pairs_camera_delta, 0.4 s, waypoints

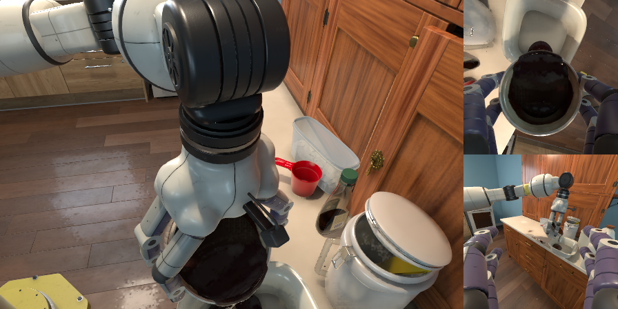R -390 218 192, 62 -43 65, 78 34 -52, 202, tips 29 -117 235, 29 116 235, -29 116 235, -29 -116 235. L -24 146 491, -5 69 72, -82 38 -43, 152, tips 30 89 234, 29 -89 235, -29 -87 235, -29 85 235. Camera 631, 1 -74 -67

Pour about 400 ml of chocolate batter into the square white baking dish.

R: position x=+0 y=+0 z=+0 | L: position x=+1 y=-4 z=-3 rotation rx=+0.8 ry=-0.2 rz=+0.4 grip=-15 thumb thumb_x=+0 thumb_y=-35 thumb_z=-1 index index_x=+0 index_y=+53 index_z=-4 middle middle_x=+0 middle_y=+52 middle_z=-5 ring ring_x=+0 ring_y=-50 ring_z=-5
